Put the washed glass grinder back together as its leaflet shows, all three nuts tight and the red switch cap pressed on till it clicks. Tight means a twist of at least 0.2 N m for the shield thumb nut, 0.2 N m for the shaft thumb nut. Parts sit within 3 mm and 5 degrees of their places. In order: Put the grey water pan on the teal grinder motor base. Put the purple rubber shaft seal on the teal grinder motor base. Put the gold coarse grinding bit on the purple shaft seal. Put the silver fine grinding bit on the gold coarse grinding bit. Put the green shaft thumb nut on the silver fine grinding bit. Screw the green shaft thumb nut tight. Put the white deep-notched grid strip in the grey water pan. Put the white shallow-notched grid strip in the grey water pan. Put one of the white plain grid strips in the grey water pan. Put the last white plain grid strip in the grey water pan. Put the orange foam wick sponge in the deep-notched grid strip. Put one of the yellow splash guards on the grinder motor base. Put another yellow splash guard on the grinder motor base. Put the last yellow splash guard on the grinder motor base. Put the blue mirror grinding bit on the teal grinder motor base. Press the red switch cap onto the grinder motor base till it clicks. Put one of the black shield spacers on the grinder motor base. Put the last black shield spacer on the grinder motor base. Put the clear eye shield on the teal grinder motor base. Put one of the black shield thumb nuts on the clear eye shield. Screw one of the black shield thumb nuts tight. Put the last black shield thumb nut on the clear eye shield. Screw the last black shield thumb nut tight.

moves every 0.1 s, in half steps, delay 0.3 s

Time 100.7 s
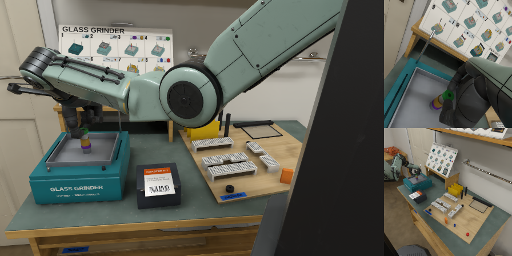C526 R424587413501600506514494599009t519536629i524575631m508554576r487552568e503529346

Rt501494501i499505500m500500501r500500501
Rt503492502i499507500m500499506r500498505
Rt502496500i499507500m500498509r500497508
Rt502500499i500503500m500498509r500497508
Rt501502499i500499500m500500507r500499506
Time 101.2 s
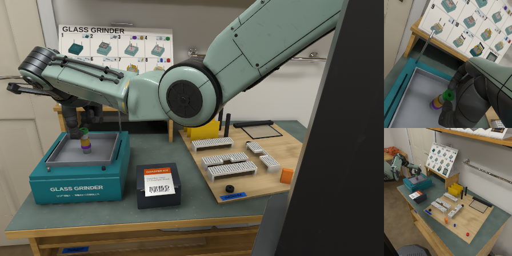C526 R424587413501600506515494599018t520530629i523581630m508553578r487551569e503529346

Ri500499500m500501505r500500504
Rt500501500
Rr500500502
hold
R500500500500492500500
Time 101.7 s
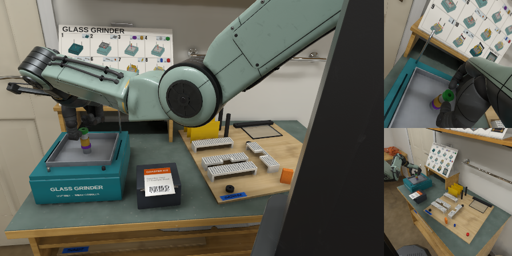C526 R424587413501600506515494599019t522530629i523583630m508553589r487549579e503529346

R501500502500476500500
R501500502500466500500
R501500502500462500500
R501500502501462502500
R500500500499462503500
R500500500498462501500
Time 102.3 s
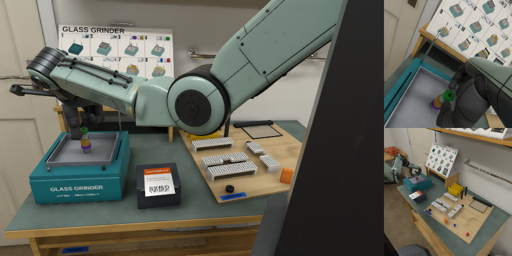C526 R424587413501600506499494600018t522530629i523583630m508553589r487548580e507533346

R500500500500462500500
R501500502501464502500
R498498501499464503500
R499500503498462501500
R501500502500462500500
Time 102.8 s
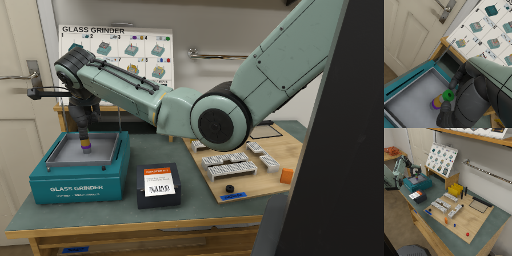C526 R423587413498600505459494591018t522530629i523583630m508553589r487548580e518541345

R501500502500464500500
R500500500498464501500
R500500500498470501500
R500500500
hold
